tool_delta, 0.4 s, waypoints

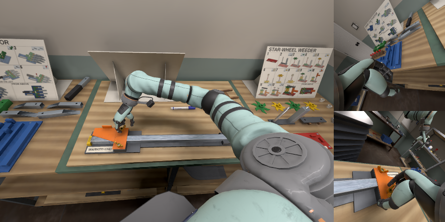R -147 477 320, 5 100 -5, -75 1 -66, 27, tips 13 12 105, 13 66 106, 5 36 62. L -479 404 53, 0 100 0, 69 0 -73, 32, tips 13 -17 105, 18 -61 106, 3 -62 106. Base. Head -33 44. Camera 550, 4 75 66, 100 -6 0

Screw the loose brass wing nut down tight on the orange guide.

R470500499500492475493t500503499i500497499m500500500 L499499500500500500499t500500500i500501500m500501500 B500500500 E501500
